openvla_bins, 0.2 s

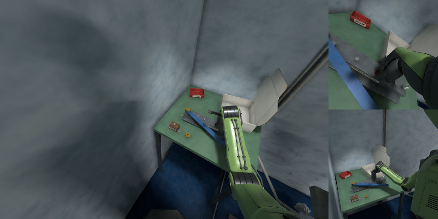R 342 86 762, 0 70 71, 53 -60 60, 17, tips 15 32 125, 21 63 126, 4 65 126, -12 64 122. Base. Head 1 45. Camera 677, 0 -70 -71

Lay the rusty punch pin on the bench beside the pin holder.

126 133 135 129 126 125 21 128 131 128 128 125 128 128 124 128 128 125 128 128 128 128 128 128
